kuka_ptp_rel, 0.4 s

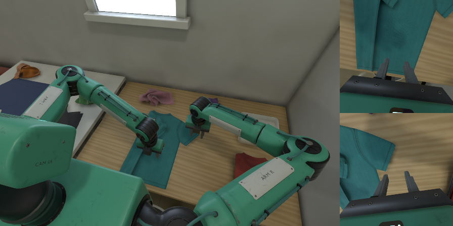R joints 83 47 -99 108 82 -78 62, 543 -218 104, -1 1 -100, 0 -100 -1, 42. L joints 90 10 -107 116 82 -76 107, 385 -39 108, 0 3 -100, -1 -100 -3, 39. Torso joints 626. Base. Camera 50 -264 871, 60 22 -77, 28 -96 -5

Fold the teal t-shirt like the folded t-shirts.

R: PTP_REL {A1 -0.58, A2 -2.81, A3 0.14, A4 -5.77, A5 -0.05, A6 0.15, A7 -2.84}
L: PTP_REL {A1 -1.63, A2 -4.19, A3 -0.80, A4 1.20, A5 -2.64, A6 0.75, A7 6.03}
